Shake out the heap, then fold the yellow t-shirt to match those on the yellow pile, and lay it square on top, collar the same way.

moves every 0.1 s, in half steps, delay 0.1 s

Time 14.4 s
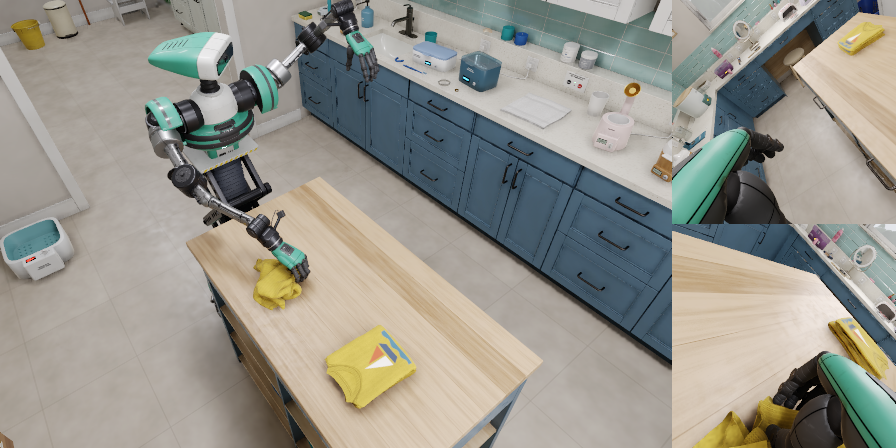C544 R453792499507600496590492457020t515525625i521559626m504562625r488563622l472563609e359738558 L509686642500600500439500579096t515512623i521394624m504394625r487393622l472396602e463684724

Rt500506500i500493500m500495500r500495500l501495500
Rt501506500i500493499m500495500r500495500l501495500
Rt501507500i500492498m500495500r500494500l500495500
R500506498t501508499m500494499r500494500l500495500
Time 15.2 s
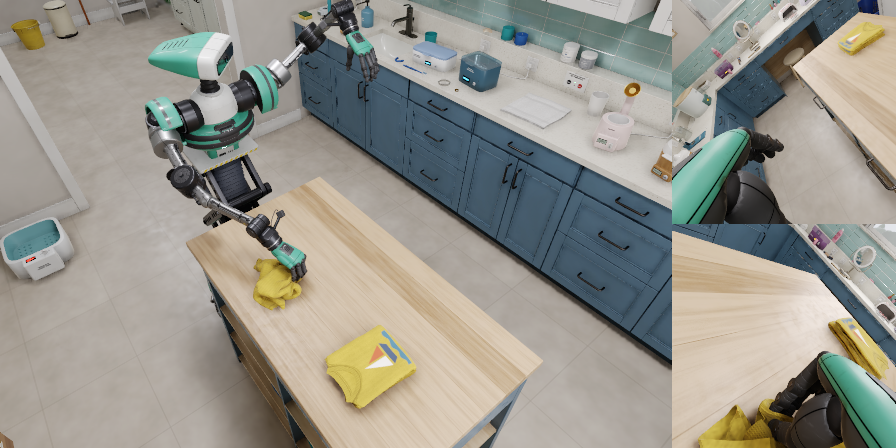C544 R453793500508600496590492457004t514531625i521549625m504551626r487549622l472551609e358738558 L509686642500600500439500579096t515512623i521394624m504394625r487393622l472396602e463684724

Rt504532487i498484492m501493495
Rt507547475i497476487m501489493
Rt508549470i497473484m501487492
Rt508548471
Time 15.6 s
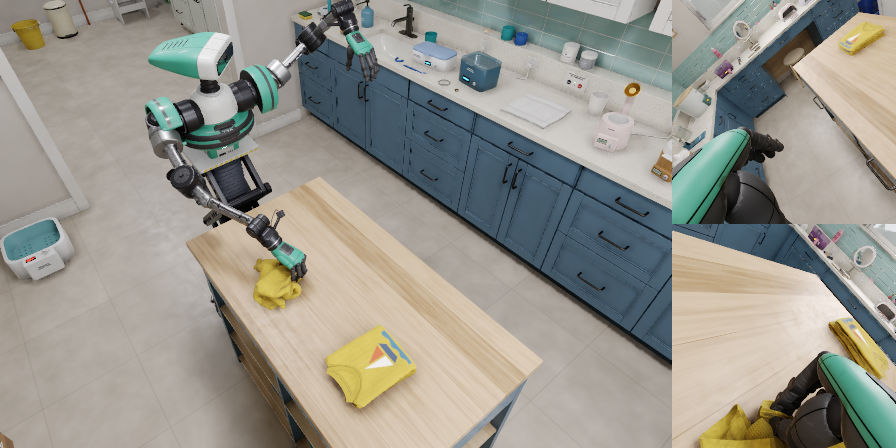C544 R453793500508600496590492457000t514535625i521549625m505550625r487547621l472549609e358738558 L509686642500600500439500579096t515512623i521394624m504394625r487393622l472396602e463684724

Rm500486492
Rm501485492
R498500498t508548471
R498494500
R498480500t508548470
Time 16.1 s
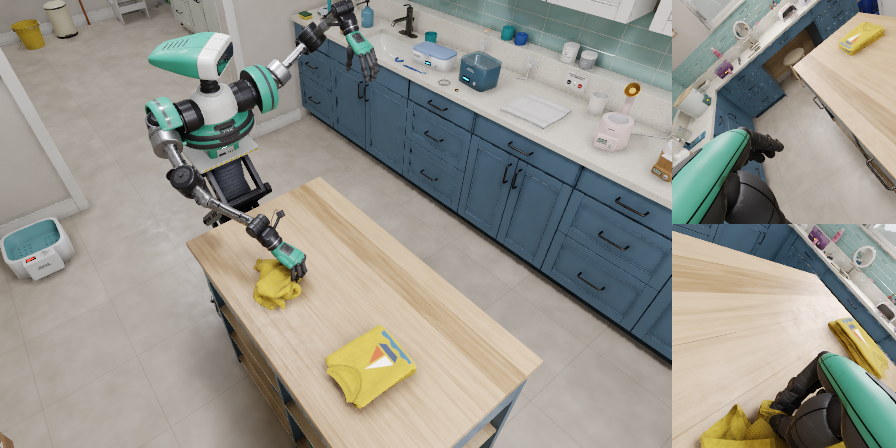C544 R453792500508600496590492457000t515535624i521550625m505551626r487547621l472549609e358738558 L509686642500600500439500579096t515512623i521394624m504394625r487393622l472396602e463684724

R501464504500500498500
R499450506499500496500
R498446509497500496500
R498446511497500495500
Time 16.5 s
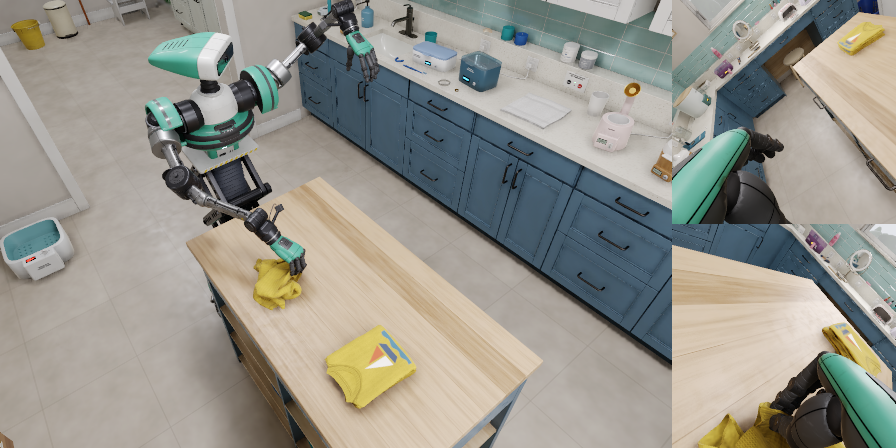C544 R453785500509599496590490457000t515536624i521550625m505551626r487547621l472549609e355737556 L509686642500600500439500579096t515512623i521394624m504394625r487393622l472396602e463684724

R499448515496502493500
R497448515496502491500e464488483
R495448517496502491500e464484483
R496450519496502491500
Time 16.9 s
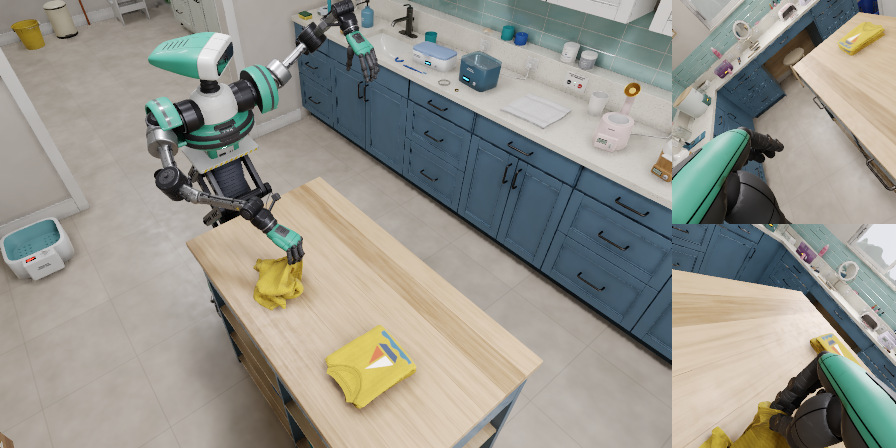C544 R453774503514599492589484456000t515536624i521550625m505551626r487547621l472549609e348735552 L509686642500600500439500579096t515512623i521394624m504394625r487393622l472396602e463684724

R494454522496502491500
R496456519496502493500
R497466517499502494500
R498478513499500496500
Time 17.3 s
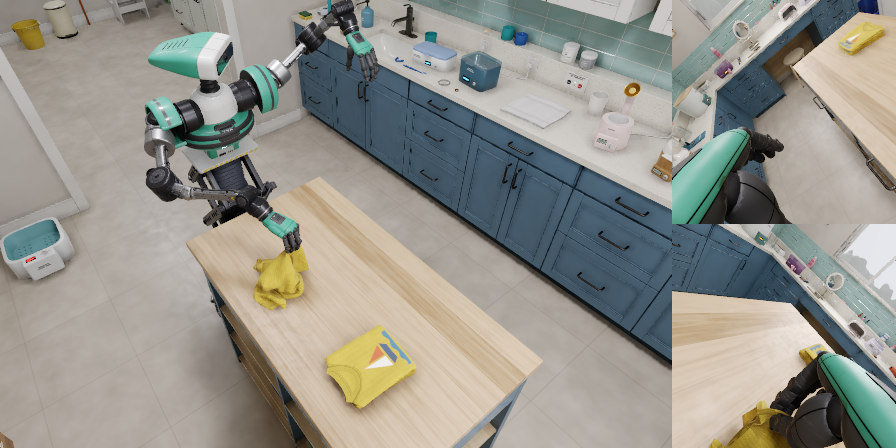C544 R452765507520597489587477456000t515536624i521550625m505551626r487547621l472549609e341733550 L509686642500600500439500579096t515512623i521394624m504394625r487393622l472396602e463684724

hold
R498496500500500500500
hold
hold
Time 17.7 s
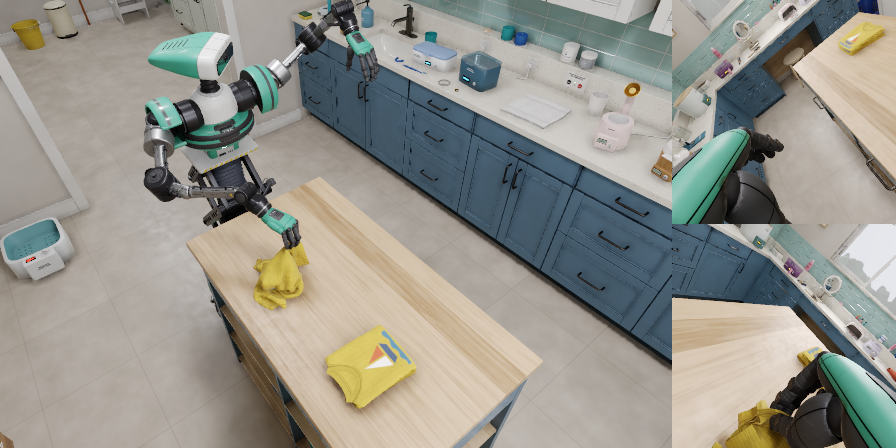C544 R452763508521597489586476456000t515536624i521550625m505551626r487547621l472549609e340733549 L509686642500600500439500579096t515512623i521394624m504394625r487393622l472396602e463684724

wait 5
R500498502
R499488504500500498500
R498476509497500496500
R497458513494500493500
R495444517494500491500
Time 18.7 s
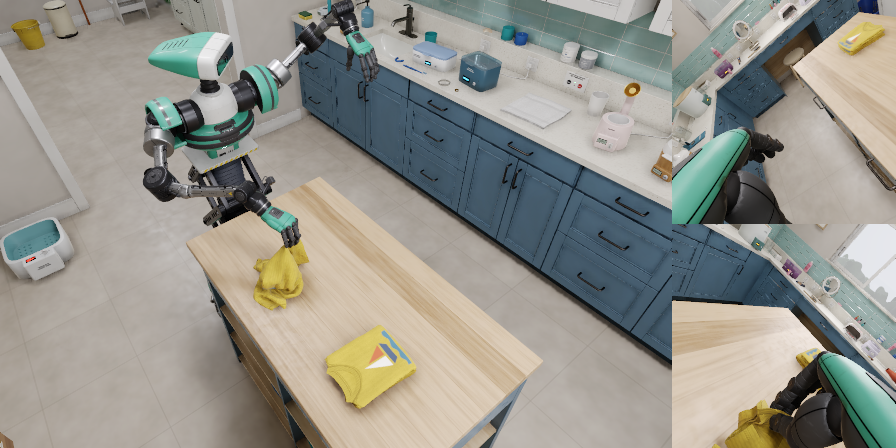C544 R452761508523597488586475456000t515536624i521550626m505551626r487547621l472549609e339732549 L509686642500600500439500579096t515512623i521394624m504394625r487393622l472396602e463684724

R492426522493500487500i496471483
R492414528493500485500
R490408533492500483500
R491408535492500483500e474476493
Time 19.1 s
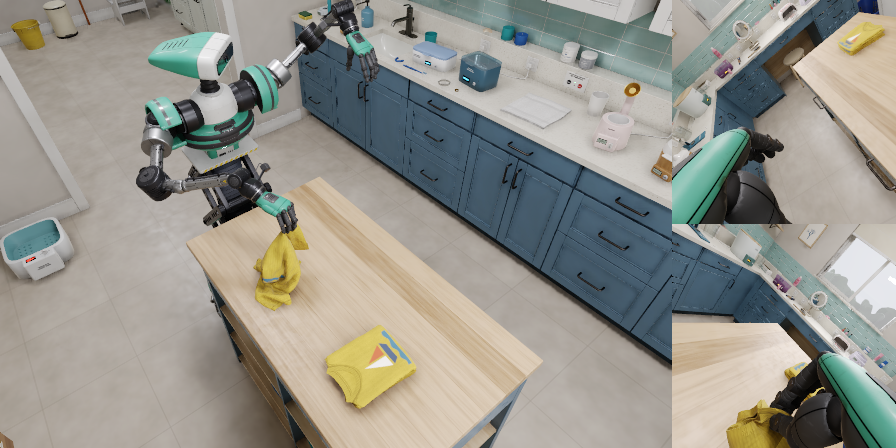C544 R451747513531594484583465457000t515536624i522550626m505551626r487547621l472549609e334730547 L509686642500600500439500579096t515512623i521394624m504394625r487393622l472396602e463684724

R491410535492500483500
R491410535492500483500
R491410535490500484500
R491412535491500486500
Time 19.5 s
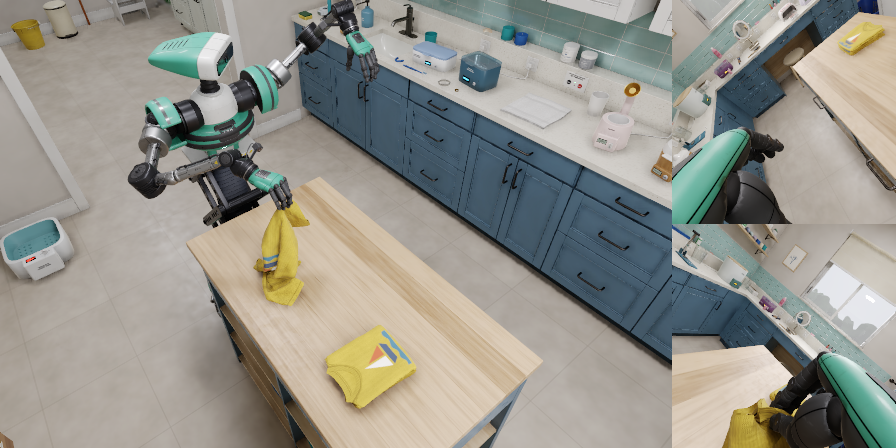C544 R449728520542588478578453459000t515536624i522550626m505552626r487547621l472549609e330726546 L509686642500600500439500579096t515512623i521394624m504394625r487393622l472396602e463684724

R491412537491500486500
R492412540492498483500
R490412541492498483500e494476499
R490412541490500484500e496474499
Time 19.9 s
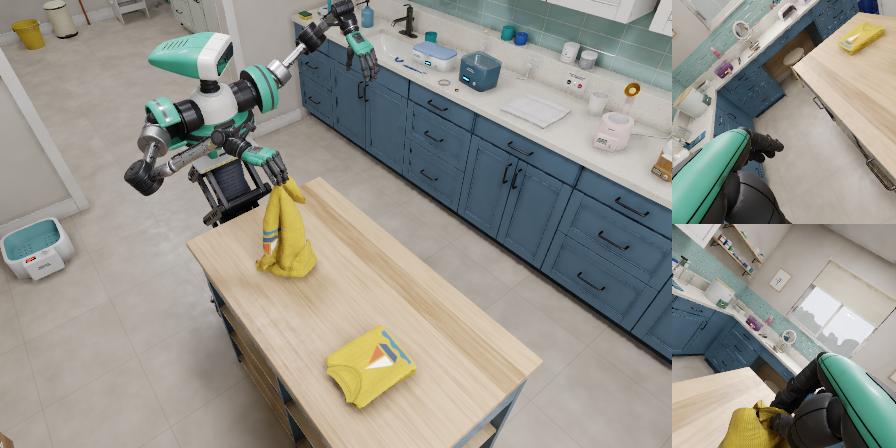C544 R447709527552581473572442463000t515536624i522550626m505552626r487547621l472549609e328723546 L509686642500600500439500579096t515512623i521394624m504394625r487393622l472396602e463684724

R490412541490500484500e500474500
R492418540492500483500e506476501
R491424537493500485500
R492440532494500489500
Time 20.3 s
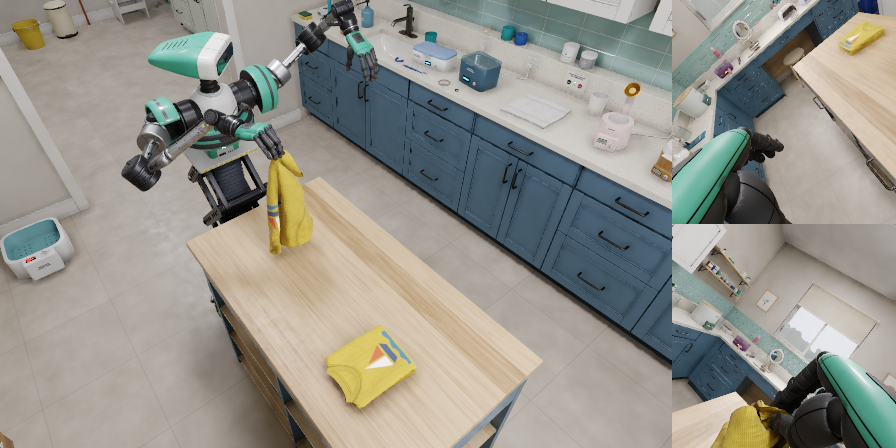C544 R446691535561573469565432466000t515536624i522550626m505552627r487547621l472549609e328717546 L509686642500600500439500579096t515512623i521394624m504394625r487393622l472396602e463684724

R495456526494500491500
R497468517496500493500
R498484509
R498494502
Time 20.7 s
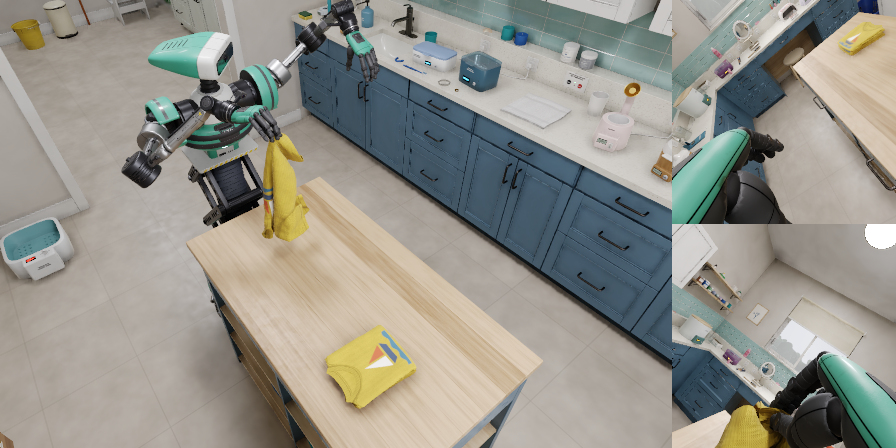C544 R445681540566567466560426469000t515536624i522550626m505552627r487547621l472549609e329715546 L509686642500600500439500579096t515512623i521394624m504394625r487393622l472396602e463684724

hold
hold
hold
hold
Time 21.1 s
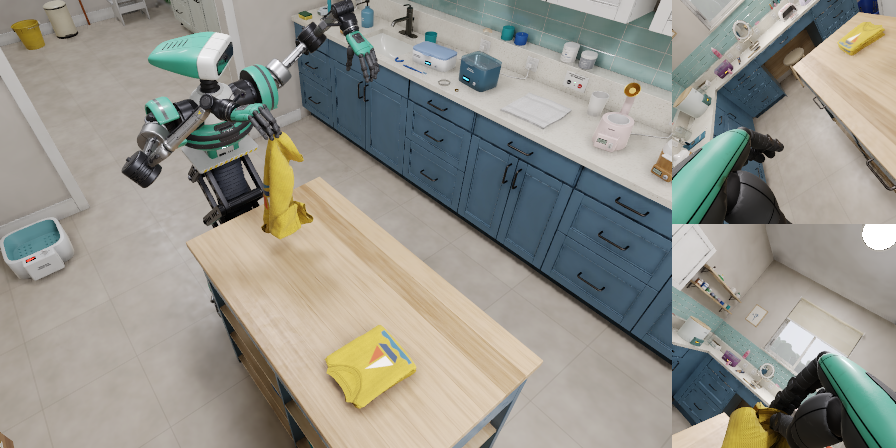C544 R445680541566567466559426469000t515536624i522550626m505552627r487547621l472549609e329714546 L509686642500600500439500579096t515512623i521394624m504394625r487393622l472396602e463684724

hold
hold
hold
hold
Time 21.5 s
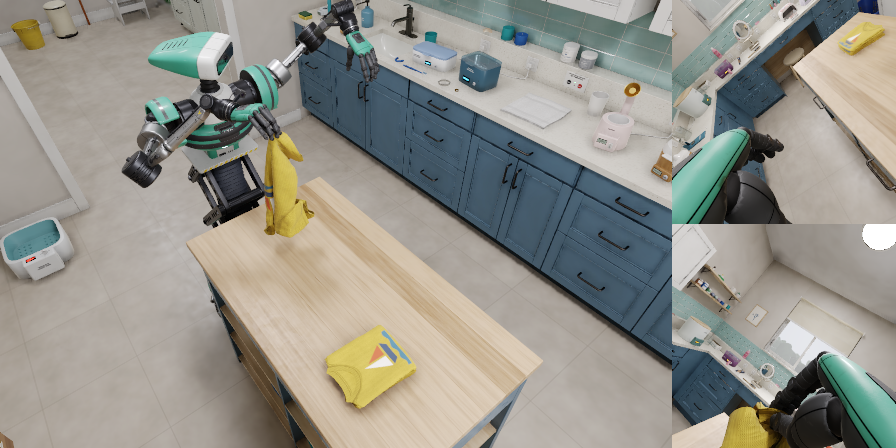C544 R445681541566567466559426469000t515536624i522550626m505552627r487547621l472549609e329715546 L509686642500600500439500579096t515512623i521394624m504394625r487393622l472396602e463684724

hold
hold
hold
hold
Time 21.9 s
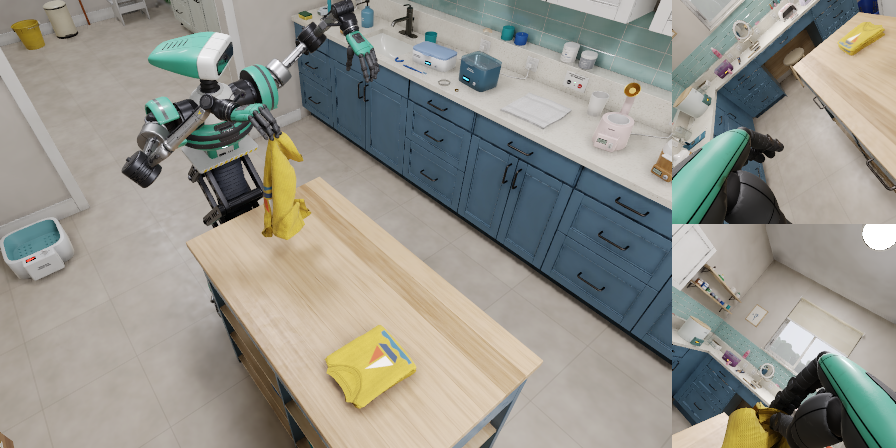C544 R445681541566567466559426469000t515536624i522550626m505552627r487547621l472549609e329715546 L509686642500600500439500579096t515512623i521394624m504394625r487393622l472396602e463684724

hold
hold
hold
hold
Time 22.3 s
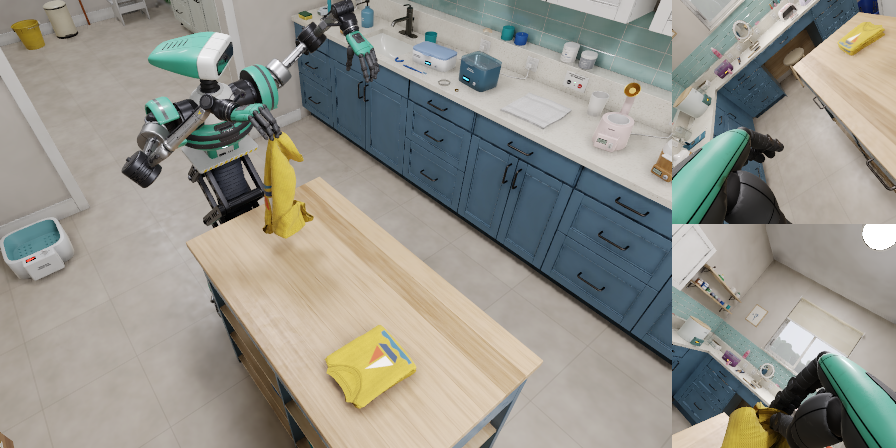C544 R445681540566567466559426469000t515536624i522550626m505552627r487547621l472549609e329715546 L509686642500600500439500579096t515512623i521394624m504394625r487393622l472396602e463684724

hold
hold
hold
hold
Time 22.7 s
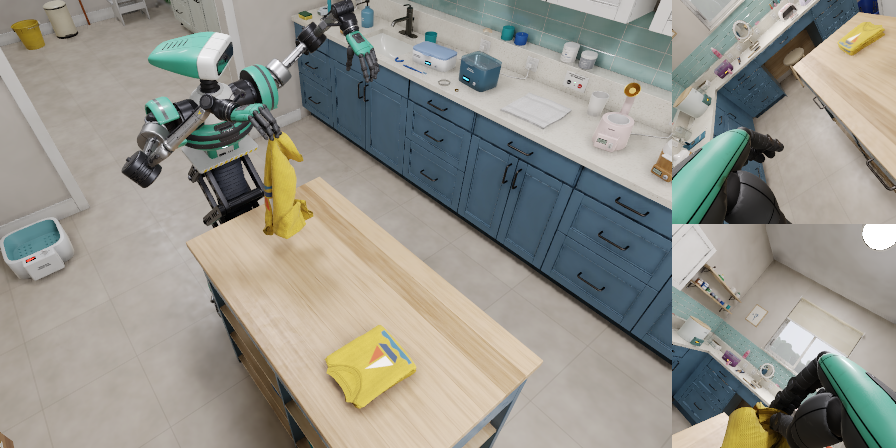C544 R445681540566567466559426469000t515536624i522550626m505552627r487547621l472549609e329715546 L509686642500600500439500579096t515512623i521394624m504394625r487393622l472396602e463684724

hold
hold
hold
hold
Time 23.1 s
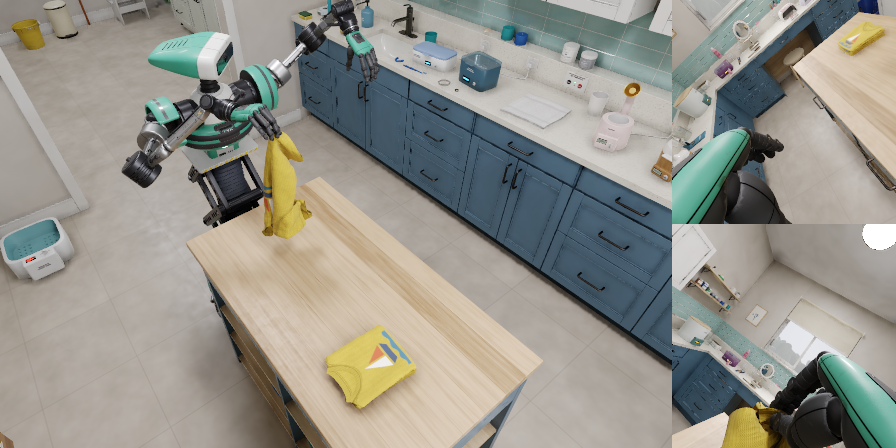C544 R445681541566567466559426469000t515536624i522550626m505552627r487547621l472549609e329715546 L509686642500600500439500579096t515512623i521394624m504394625r487393622l472396602e463684724

hold
hold
hold
hold
hold
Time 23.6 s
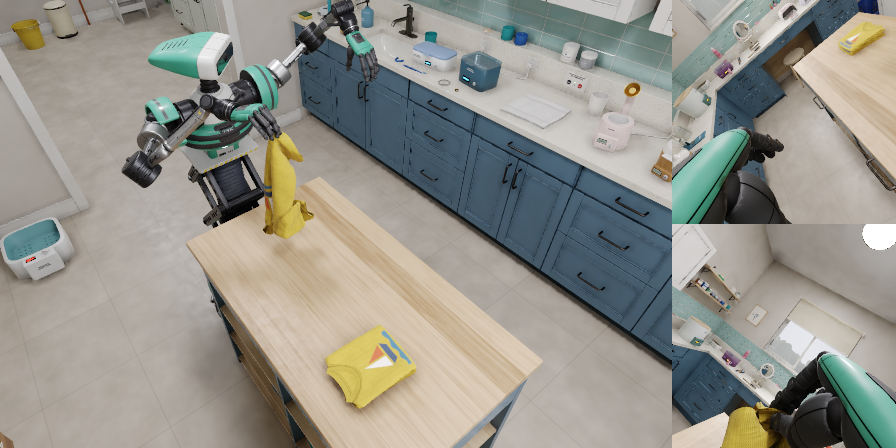C544 R445681541566567466559426469000t515536624i522550626m505552627r487547621l472549609e329715546 L509686642500600500439500579096t515512623i521394624m504394625r487393622l472396602e463684724

hold
hold
hold
hold
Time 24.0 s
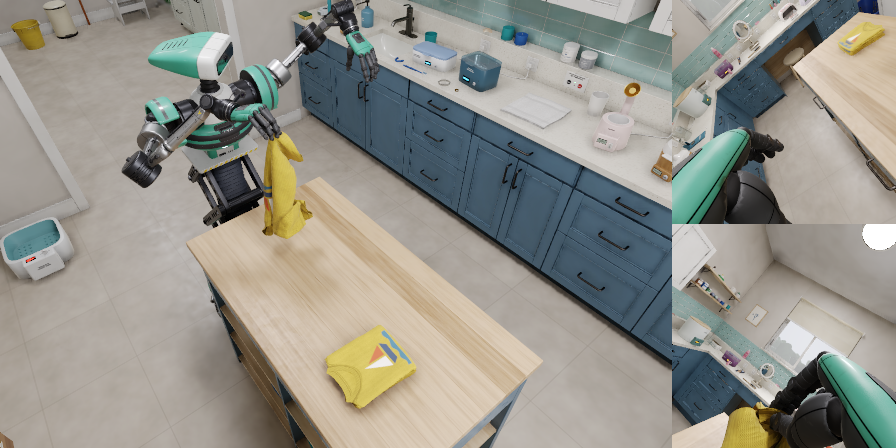C544 R445681541566567466559426469000t515536624i522550626m505552627r487547621l472549609e329715546 L509686642500600500439500579096t515512623i521394624m504394625r487393622l472396602e463684724

L500500502
L501500504496498503500
L504502507491496506500e500510508
L506502509486496511500e498514513
L508502511482494514500e499518516
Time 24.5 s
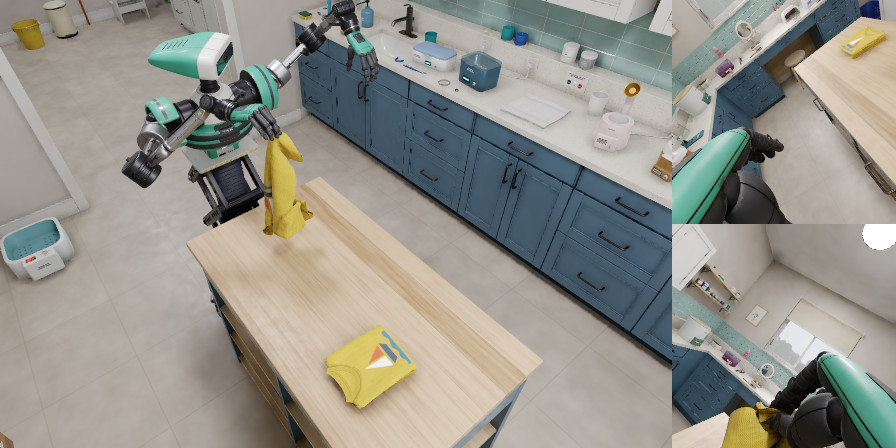C544 R445681540566567466559426469000t515536624i522550626m505552627r487547621l472549609e329715546 L510687643497600496438501578096t515512623i521394624m504394625r487393622l472396602e463685725

L511504512479494517500e502524518
L511506512474494522500e504532520
L510506510470494524500e504538520
L511504506467494527500e506540517
